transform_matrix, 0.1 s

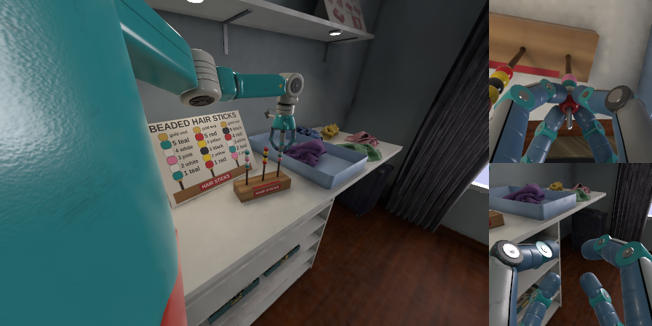R 321 -28 146, 85 53 -1, 38 -61 -70, 30, tips 0 -22 123, 22 0 123, 0 21 123, -22 0 123. L 541 487 171, 1 1 -100, 68 73 1, 12, tips 0 11 123, 13 0 123, 0 -14 122, -12 0 123. Base. Head 58 28. Camera 124 77 408, 47 75 -47, 85 -53 0
right matrix: 0.376 0.379 0.845 0.321 -0.589 -0.607 0.534 -0.028 0.716 -0.698 -0.005 0.146; gripper: 0.030; thumb: 0.000 -0.022 0.123; index: 0.022 0.000 0.123; middle: 0.000 0.021 0.123; ring: -0.022 0.000 0.123
left matrix: -0.734 0.679 0.005 0.541 0.679 0.734 0.009 0.487 0.002 0.010 -1.000 0.171; gripper: 0.012; thumb: 0.000 0.011 0.123; index: 0.013 0.000 0.123; middle: 0.000 -0.014 0.122; ring: -0.012 0.000 0.123
base: 0.000 0.000 0.000
head: 1.013 0.488

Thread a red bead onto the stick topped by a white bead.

right gripper: 0.029; index: 0.021 0.000 0.123; ring: -0.021 0.000 0.123
left matrix: -0.734 0.679 0.005 0.541 0.679 0.734 0.009 0.487 0.003 0.010 -1.000 0.171; gripper: 0.000; thumb: 0.000 0.008 0.121; index: 0.009 -0.001 0.121; middle: 0.001 -0.009 0.120; ring: -0.008 -0.001 0.121
